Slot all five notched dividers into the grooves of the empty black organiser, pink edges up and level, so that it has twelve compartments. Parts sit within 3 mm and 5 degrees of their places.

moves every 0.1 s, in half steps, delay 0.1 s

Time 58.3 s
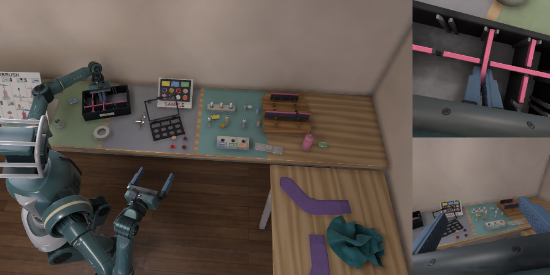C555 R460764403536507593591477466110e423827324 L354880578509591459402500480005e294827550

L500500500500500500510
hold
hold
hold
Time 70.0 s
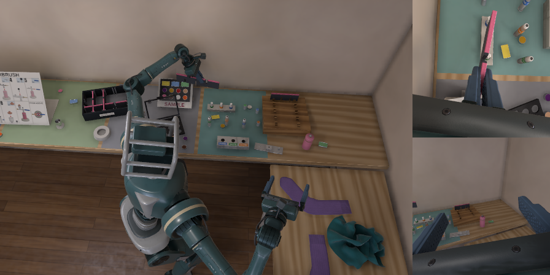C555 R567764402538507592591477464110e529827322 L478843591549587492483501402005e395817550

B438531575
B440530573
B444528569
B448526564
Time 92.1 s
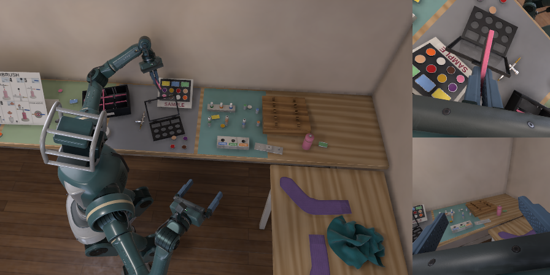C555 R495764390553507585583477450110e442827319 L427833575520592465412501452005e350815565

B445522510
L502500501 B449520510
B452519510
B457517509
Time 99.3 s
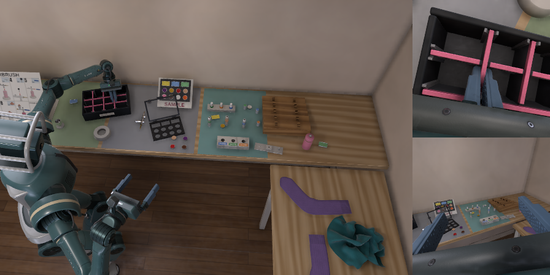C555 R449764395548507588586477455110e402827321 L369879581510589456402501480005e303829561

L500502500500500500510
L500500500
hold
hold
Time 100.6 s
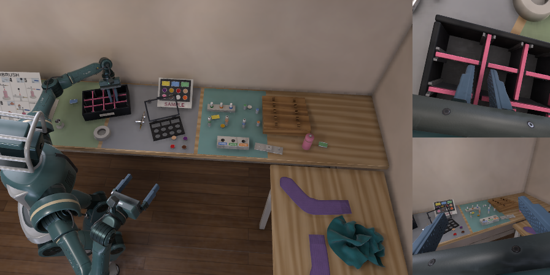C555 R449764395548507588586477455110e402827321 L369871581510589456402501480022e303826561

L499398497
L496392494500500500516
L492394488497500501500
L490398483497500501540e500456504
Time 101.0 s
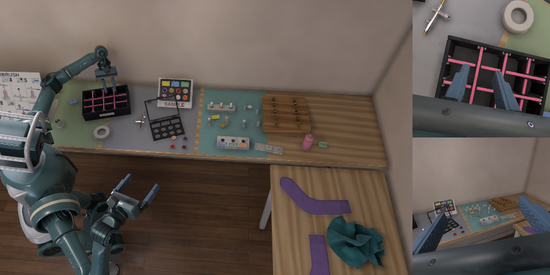C555 R449764395548507588586477455110e402827321 L368849580510589456402501479044e304820562

Re500498500 L486408472496500500537e482444501
L477416462496500498540e467444497
L475444461494500498540e466466499
L478470465494500500539e467488495
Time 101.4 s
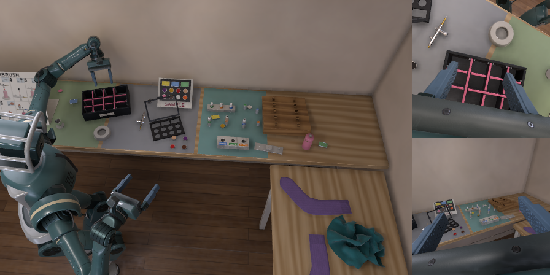C555 R448764395548507588586477455110e402827320 L364832572511588454402501479080e298810562

L486490477
hold
hold
hold
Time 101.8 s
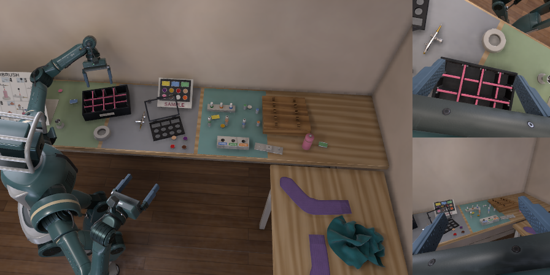C555 R449764395548507588586477455110e402827320 L362830569510587452402500479110e296810561

hold
hold
hold
hold
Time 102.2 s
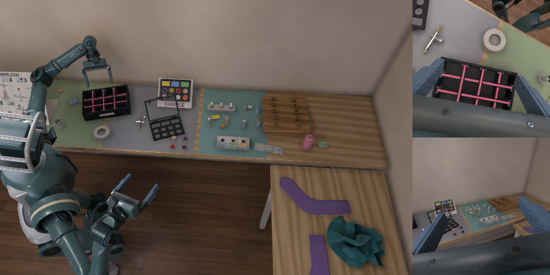C555 R449764395548507588586477455110e402827320 L362830570510587452402500479110e296810561

hold
hold
hold
hold
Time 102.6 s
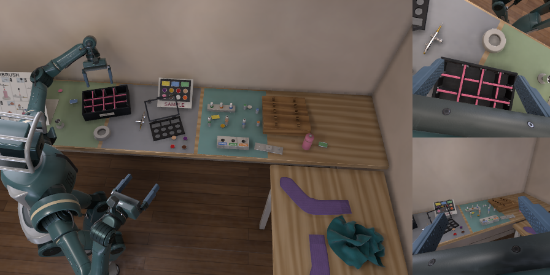C555 R449764395548507588586477455110e402827320 L362830570510587452402500479110e296810561

done
